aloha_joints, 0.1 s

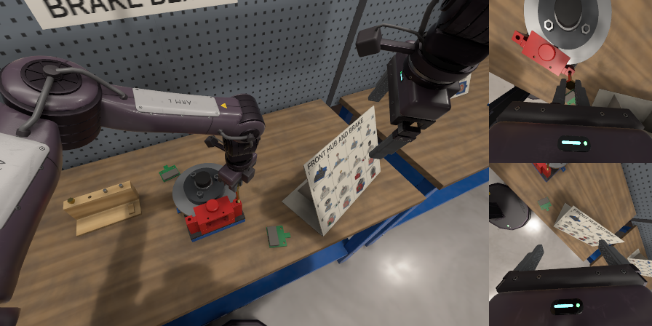R joints 154 52 -122 121 -82 27 -107, 444 -236 521, 29 0 -96, 94 -19 28, 110. L joints 97 6 -118 79 -67 7 37, 519 23 214, 8 7 -99, 80 -60 2, 16. Torso joints 932. Base. Head 0 50. Camera 133 -2 788, 63 0 -77, 0 -100 0
[1.701, 0.097, -2.058, 1.377, -1.173, 0.114, 0.641, 0.15, 2.691, 0.910, -2.136, 2.105, -1.435, 0.466, -1.863, 1.00, 0.932, 0.000, 0.000, 0.000, -0.001, 0.879]

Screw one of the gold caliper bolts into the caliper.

[1.695, 0.091, -2.060, 1.360, -1.176, 0.125, 0.630, 0.00, 2.690, 0.910, -2.136, 2.105, -1.434, 0.466, -1.862, 1.00, 0.932, 0.000, 0.000, 0.000, 0.000, 0.879]
